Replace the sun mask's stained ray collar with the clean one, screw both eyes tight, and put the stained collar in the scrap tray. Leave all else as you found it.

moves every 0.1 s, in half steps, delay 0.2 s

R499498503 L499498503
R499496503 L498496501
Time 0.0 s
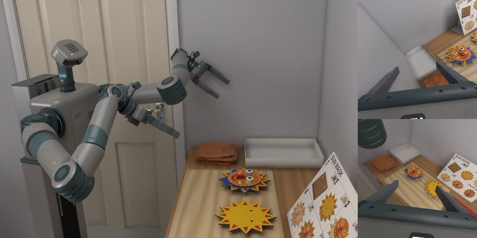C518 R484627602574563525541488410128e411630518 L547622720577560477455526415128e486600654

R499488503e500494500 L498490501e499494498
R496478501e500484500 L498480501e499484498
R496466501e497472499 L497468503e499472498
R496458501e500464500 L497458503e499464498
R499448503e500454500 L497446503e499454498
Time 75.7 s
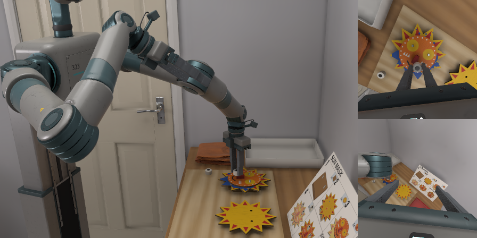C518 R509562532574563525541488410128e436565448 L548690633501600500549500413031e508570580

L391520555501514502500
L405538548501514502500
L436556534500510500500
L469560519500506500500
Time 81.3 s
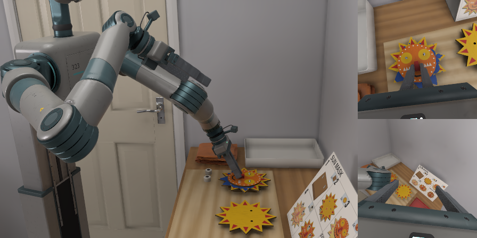C518 R509562532574563525541488410128e435565448 L554696636544589490478500403019e502586578

hold
Le508492505
Le517482511
L500500504e529468519
R498502507 L500498504e529466521
R504522520499498503500 L500486504e523466515
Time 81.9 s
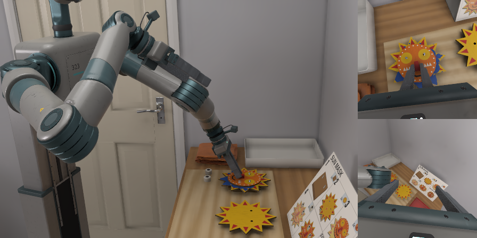C518 R509562532574563525541488410128e435565448 L554696636544589490478500403019e503585578

R512548536498494505500 L500474504e512468504
R520574557496492506500 L499460503
R524592568497490508500 L498452507
R525602576497490508500 L502436521
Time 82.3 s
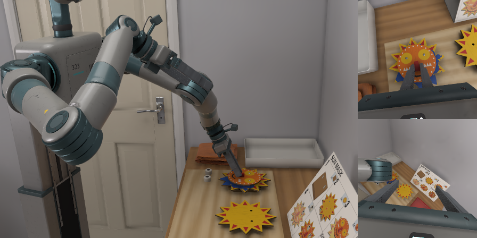C518 R510567535572564526543489410128e437567449 L554693636544589490478500403019e507579581

R525606576497488508500 L505428541
R525606576497488508500 L514436574
R525606576497488508500 L517456605
R526606578497488508500 L520472623
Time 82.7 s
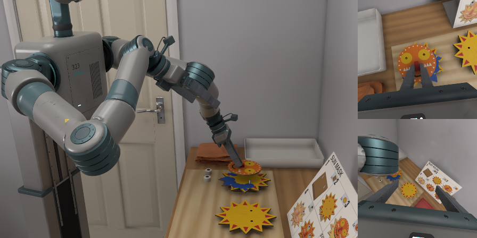C518 R515585548567568530549489414128e445577457 L555682640544589490478500403019e509572581

R528606577497488508500 L522480629
R526606578497488508500e525558553 L522480629
R524604574497488508500 L519480621
R524604572497488508500 L516482601
